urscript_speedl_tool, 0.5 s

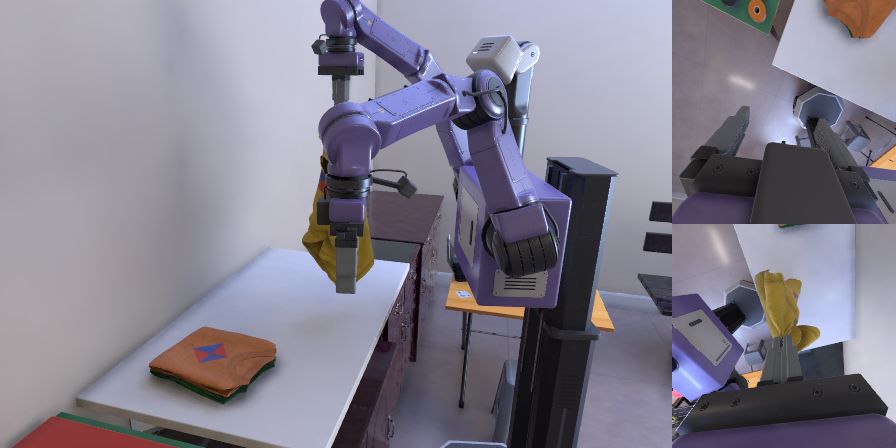R 11 93 1193, 0 100 0, -93 0 38, 2. L 19 303 715, 0 100 0, 7 0 100, 94. Base. Camera 610, 0 30 95, 100 0 0

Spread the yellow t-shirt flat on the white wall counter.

speedl(in_tool([-0.002, 0.001, 0.000, 0.00, 0.00, 0.00]), a=5) # right
rq_move(255) # right
speedl(in_tool([0.000, 0.001, -0.001, 0.00, 0.00, 0.00]), a=5) # left
rq_move(0) # left
set_base([0.000, 0.000, -0.425])
